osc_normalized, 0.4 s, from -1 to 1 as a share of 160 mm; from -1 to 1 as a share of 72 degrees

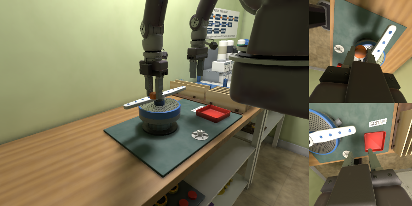R 446 -185 1101, 0 -1 -100, -1 -100 1, 46. L 440 95 1073, 0 0 -100, 99 13 0, 34. Base. Camera -6 497 1266, 69 -62 -36, -68 -74 -3

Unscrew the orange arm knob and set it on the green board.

[0.233, 0.638, -0.019, 0.001, -0.002, 0.000, 0.03, -0.205, 0.255, -0.619, 0.000, 0.001, -0.468, 0.44, 0.000, 0.000, 0.000]
